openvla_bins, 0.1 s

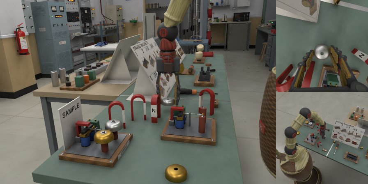R 127 30 1018, 4 95 30, 100 -2 -7, 56. Base. Camera 400, -5 -95 -31

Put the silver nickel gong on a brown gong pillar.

133 118 116 128 129 129 91 128 128 128
